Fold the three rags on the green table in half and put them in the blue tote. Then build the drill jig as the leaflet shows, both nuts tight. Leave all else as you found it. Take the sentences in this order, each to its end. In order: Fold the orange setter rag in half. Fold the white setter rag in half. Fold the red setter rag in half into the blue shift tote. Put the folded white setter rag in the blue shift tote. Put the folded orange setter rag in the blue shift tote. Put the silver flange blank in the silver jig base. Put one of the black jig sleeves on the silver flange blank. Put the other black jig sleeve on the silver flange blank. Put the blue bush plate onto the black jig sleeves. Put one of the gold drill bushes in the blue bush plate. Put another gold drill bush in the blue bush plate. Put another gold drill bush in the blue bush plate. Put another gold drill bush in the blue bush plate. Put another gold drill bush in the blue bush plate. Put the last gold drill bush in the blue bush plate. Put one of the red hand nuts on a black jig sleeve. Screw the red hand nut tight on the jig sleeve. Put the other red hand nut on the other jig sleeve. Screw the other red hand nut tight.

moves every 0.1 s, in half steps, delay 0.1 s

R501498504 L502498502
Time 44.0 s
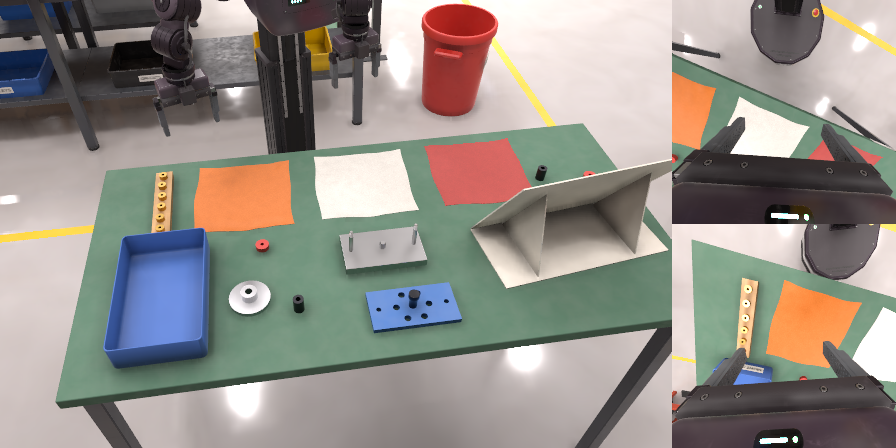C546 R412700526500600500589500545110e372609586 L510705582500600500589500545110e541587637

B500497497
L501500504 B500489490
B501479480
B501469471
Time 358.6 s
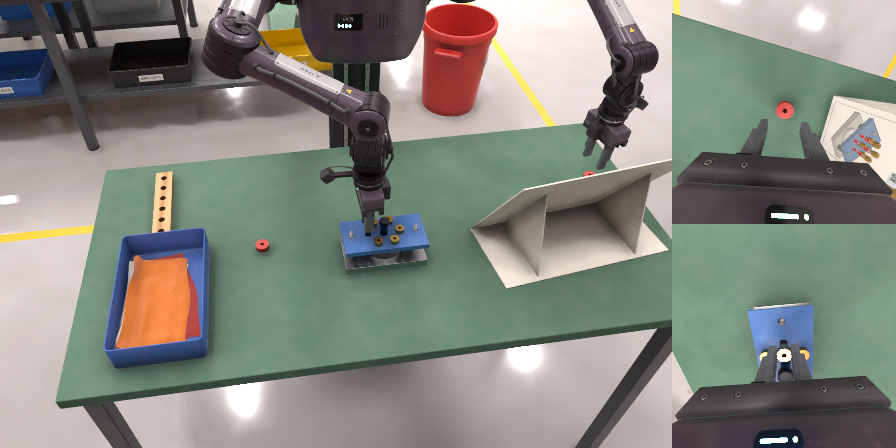C546 R514730471501600500486500599020e449628488 L664738535500600500530500405045e639627591

R498500502
R496504501
R496508501
R498508502
R498508502
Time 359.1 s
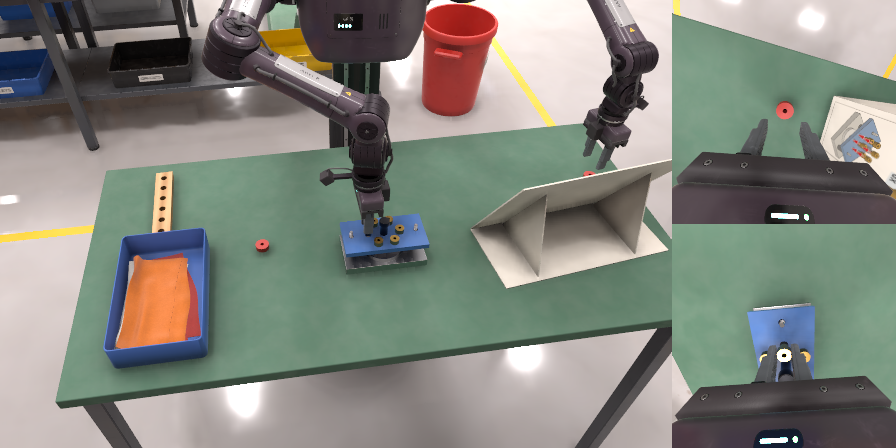C546 R514731471500600500486500599020e449629488 L664739535500600500530500405045e639627591

R498508502e511498498
R497508504
R497506504
R498506502
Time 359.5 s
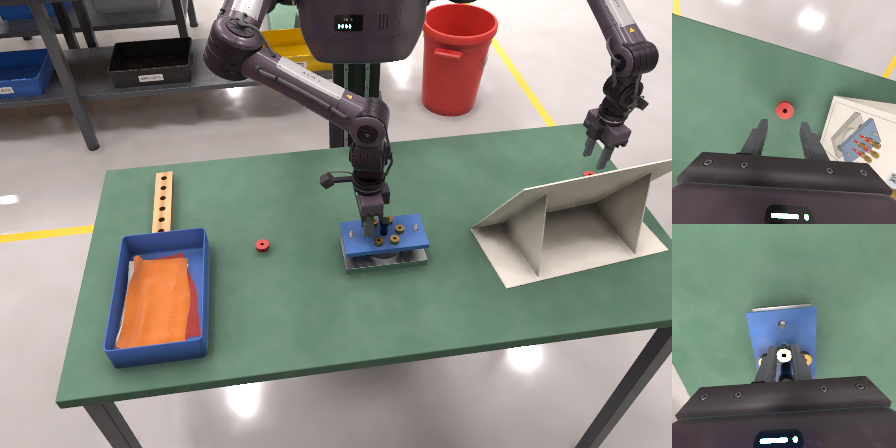C546 R514733471500600500486500599020e450629488 L664739535500600500530500405045e639627592

R498508502
R497508504
R497508504
R498506502
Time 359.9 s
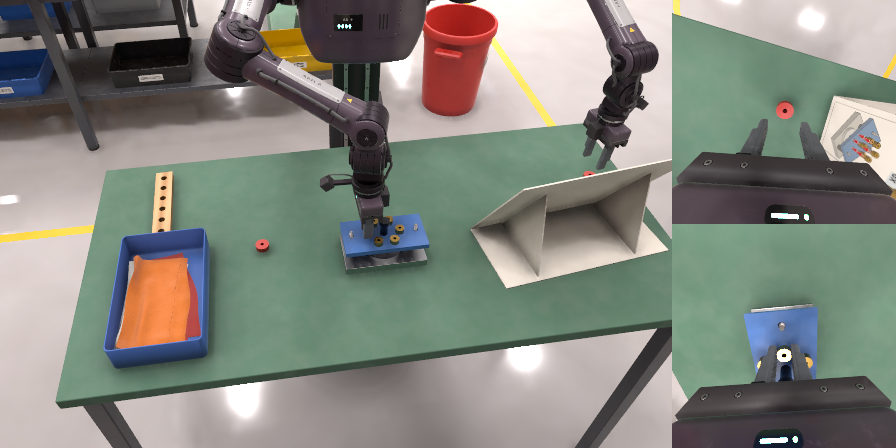C546 R514735471501600500486500599020e450630488 L664738535500600500530500405045e639627592

R498506502
R500506502
hold
R498498502
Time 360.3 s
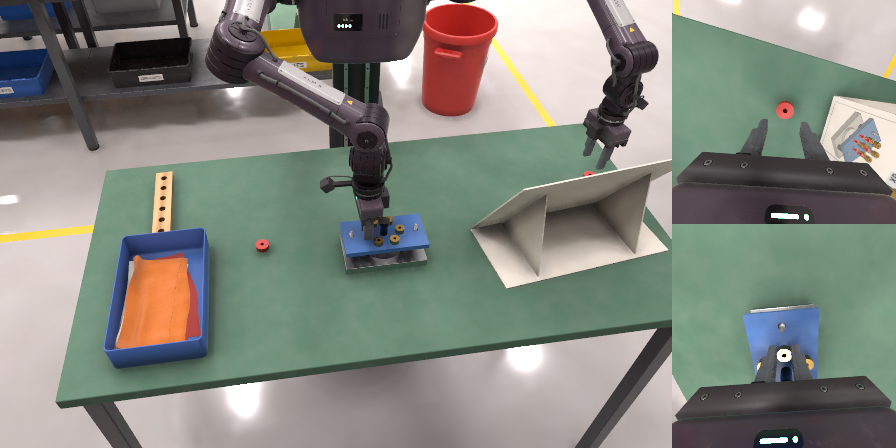C546 R514736470500600500486500599020e451631488 L664738535500600500530500405045e639627592

hold
hold
hold
hold
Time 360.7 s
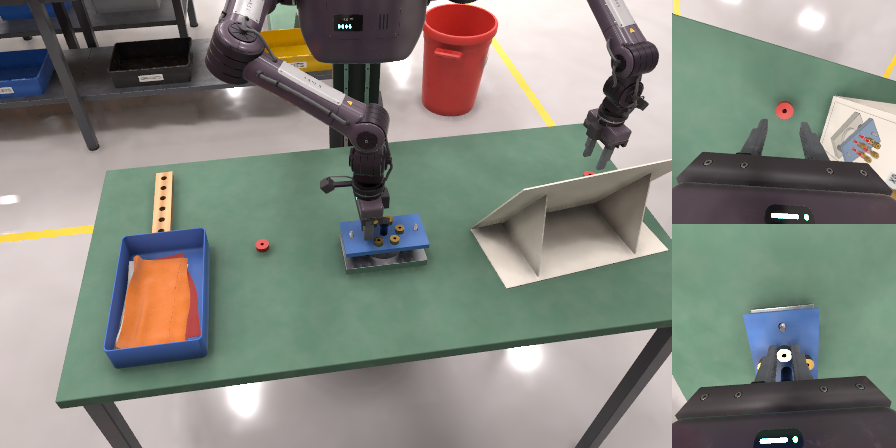C546 R514736470500600500486500599020e451631488 L664739535500600500530500405045e639627592

hold
R497500504500500500510
R500500502500500500507
hold
hold
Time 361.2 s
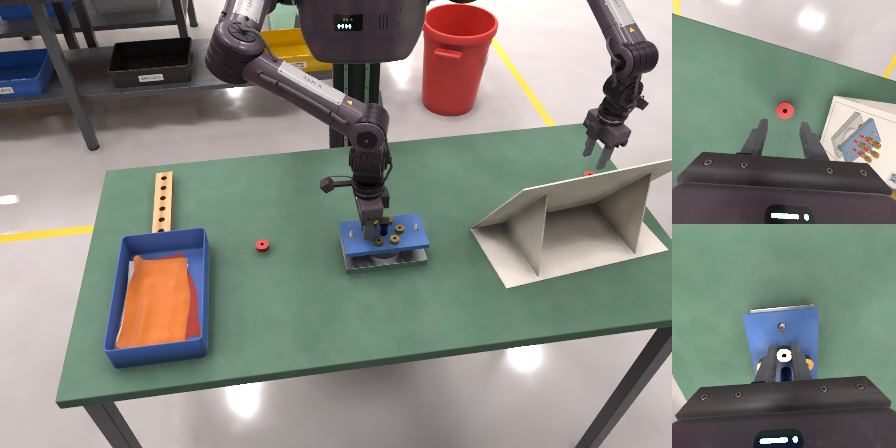C546 R514736470500600500486500599020e451631488 L664738535500600500530500405045e639627592

R497498504
hold
R498494502
R498484502
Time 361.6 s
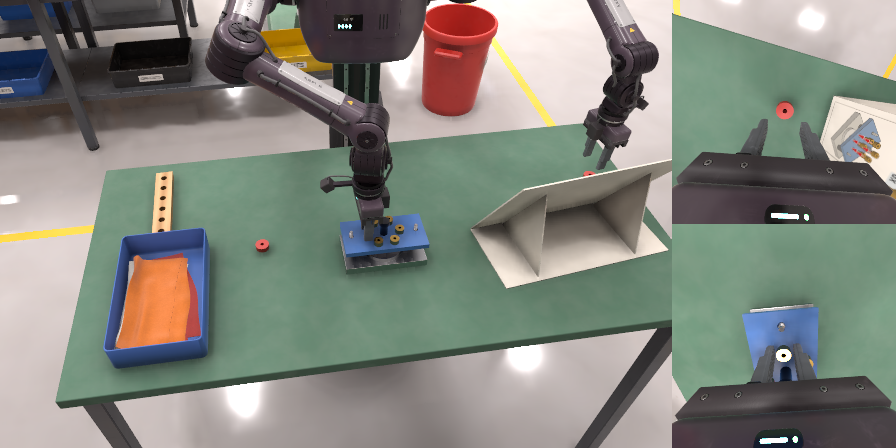C546 R514736471500600500486500599027e451631488 L664739535500600500530500405045e639627592

R496470501500498500500
R494456501500494500500
R491450502500488500500
R479464504500478502500
